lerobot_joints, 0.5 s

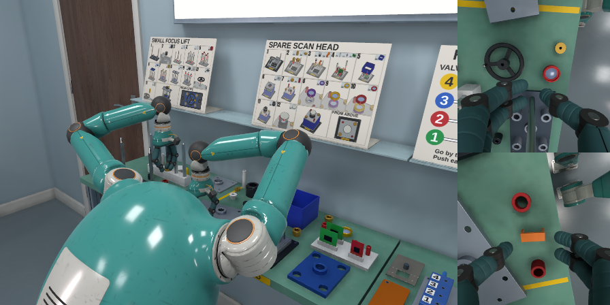R joints 150 27 -85 110 -67 76 124, 313 108 56, 1 0 -100, -97 22 -1, 51, tips 0 -35 146, 12 33 146, -12 33 146. L joints 120 113 -56 123 -60 105 -136, 373 354 156, 0 -1 -100, -100 2 0, 14, tips 0 16 146, 12 -15 147, -12 -15 147. Torso joints 278. Base. Camera -410 -595 651, 73 59 -34, 63 -77 0
{"right_j1.pos": 150.0, "right_j2.pos": 27.1, "right_j3.pos": -84.9, "right_j4.pos": 110.0, "right_j5.pos": -67.4, "right_j6.pos": 76.4, "right_j7.pos": 124.5, "right_grip.pos": 40, "right_thumb_x.pos": 0.0, "right_thumb_y.pos": -34.5, "right_thumb_z.pos": 145.9, "right_index_x.pos": 11.5, "right_index_y.pos": 32.9, "right_index_z.pos": 146.5, "right_middle_x.pos": -11.5, "right_middle_y.pos": 33.3, "right_middle_z.pos": 146.5, "left_j1.pos": 120.2, "left_j2.pos": 112.5, "left_j3.pos": -56.3, "left_j4.pos": 122.8, "left_j5.pos": -60.0, "left_j6.pos": 105.4, "left_j7.pos": -135.8, "left_grip.pos": 11, "left_thumb_x.pos": 0.0, "left_thumb_y.pos": 15.8, "left_thumb_z.pos": 145.7, "left_index_x.pos": 11.5, "left_index_y.pos": -15.0, "left_index_z.pos": 146.8, "left_middle_x.pos": -11.5, "left_middle_y.pos": -14.9, "left_middle_z.pos": 146.9, "t1.pos": 277.8, "forward.pos": 0.0, "left.pos": 0.0, "turn_left.pos": 0.0}

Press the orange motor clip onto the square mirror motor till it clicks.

{"right_j1.pos": 147.3, "right_j2.pos": 26.3, "right_j3.pos": -87.5, "right_j4.pos": 111.4, "right_j5.pos": -71.2, "right_j6.pos": 73.4, "right_j7.pos": 125.6, "right_grip.pos": 40, "right_thumb_x.pos": 0.0, "right_thumb_y.pos": -34.6, "right_thumb_z.pos": 145.9, "right_index_x.pos": 11.5, "right_index_y.pos": 32.8, "right_index_z.pos": 146.4, "right_middle_x.pos": -11.5, "right_middle_y.pos": 33.4, "right_middle_z.pos": 146.4, "left_j1.pos": 120.3, "left_j2.pos": 112.4, "left_j3.pos": -56.3, "left_j4.pos": 122.9, "left_j5.pos": -60.0, "left_j6.pos": 105.5, "left_j7.pos": -135.5, "left_grip.pos": 11, "left_thumb_x.pos": 0.0, "left_thumb_y.pos": 15.9, "left_thumb_z.pos": 145.7, "left_index_x.pos": 11.5, "left_index_y.pos": -15.1, "left_index_z.pos": 146.7, "left_middle_x.pos": -11.5, "left_middle_y.pos": -14.5, "left_middle_z.pos": 146.9, "t1.pos": 277.8, "forward.pos": -0.1, "left.pos": 0.1, "turn_left.pos": 0.0}
